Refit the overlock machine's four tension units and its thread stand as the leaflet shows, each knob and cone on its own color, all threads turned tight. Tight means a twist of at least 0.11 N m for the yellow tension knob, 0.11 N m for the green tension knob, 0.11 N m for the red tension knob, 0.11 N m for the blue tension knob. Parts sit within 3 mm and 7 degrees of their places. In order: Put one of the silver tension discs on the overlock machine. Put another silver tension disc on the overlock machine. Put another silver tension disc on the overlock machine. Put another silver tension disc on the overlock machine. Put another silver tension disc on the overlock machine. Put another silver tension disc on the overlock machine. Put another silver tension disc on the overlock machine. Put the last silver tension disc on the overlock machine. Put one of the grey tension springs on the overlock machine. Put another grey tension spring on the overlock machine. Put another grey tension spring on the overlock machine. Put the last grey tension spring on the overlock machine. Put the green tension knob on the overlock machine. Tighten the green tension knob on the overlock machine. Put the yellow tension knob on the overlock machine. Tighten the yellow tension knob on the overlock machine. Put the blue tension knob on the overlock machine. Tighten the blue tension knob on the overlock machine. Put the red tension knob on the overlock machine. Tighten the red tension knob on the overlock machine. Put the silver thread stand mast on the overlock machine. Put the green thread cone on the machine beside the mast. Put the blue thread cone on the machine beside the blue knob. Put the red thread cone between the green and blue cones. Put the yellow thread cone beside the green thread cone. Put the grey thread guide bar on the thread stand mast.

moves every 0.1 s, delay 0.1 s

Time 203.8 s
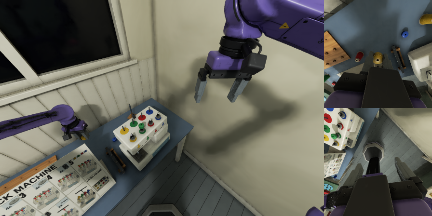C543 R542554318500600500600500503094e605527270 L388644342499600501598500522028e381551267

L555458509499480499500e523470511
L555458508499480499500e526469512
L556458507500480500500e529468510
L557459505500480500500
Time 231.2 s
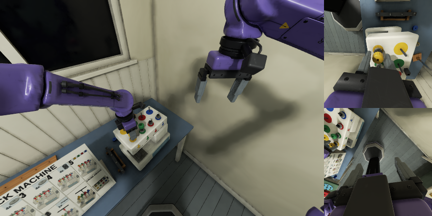C543 R541554318500600500600500503094e605527270 L463619329500600500439500579040e441512267

hold
hold
hold
L500500500500504500500
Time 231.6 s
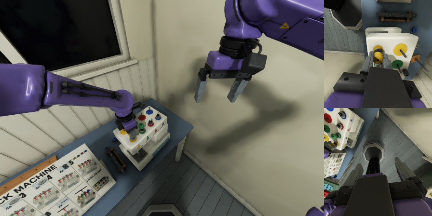C543 R542554318500600500600500503094e605527270 L463619329500600500439500579027e441512267

L500500500500523500500
L500500500500544500500
L500500500500561500500
L500500500500567500500
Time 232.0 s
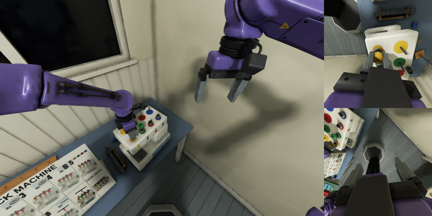C543 R542554318500600500600500503094e605527270 L463619329500600500464500593027e435513268

L500500500500568500500e461512511
L500500500500568500500
L500500501500568500500e459518513
L500500501500569500500
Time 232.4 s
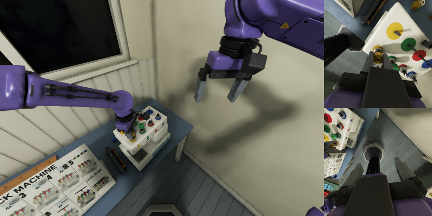C543 R542554318500600500600500503094e605527270 L463619329500600500541500591027e423517272

L500500501500569500500
L500500501500569500500e465524512
L500500501500568500500
L500500501500568500500
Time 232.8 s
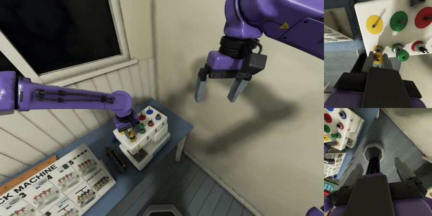C543 R542554318500600500600500503094e605527270 L463619329500600500594500535027e411525276

L500500501500568500500e473527511
L500500501499569500500
L501500501499569500500
L501500501499569500500e481527510
